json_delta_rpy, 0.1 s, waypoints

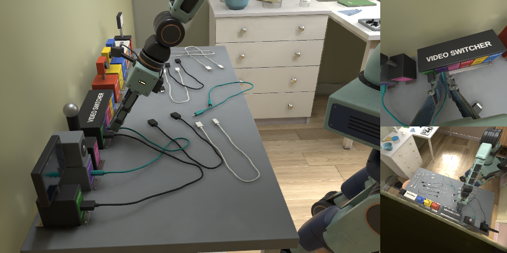R 540 394 847, 34 40 -85, 76 -66 -1, 10. Base. Camera -175 813 1313, 62 -59 -51, -70 -71 -2

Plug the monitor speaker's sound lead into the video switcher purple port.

{"arm": {"position": {"x": -1.4, "y": 1.4, "z": 0.0}, "rotation": {"roll": 2.1, "pitch": -1.8, "yaw": 0.0}, "grip": 0.11}}
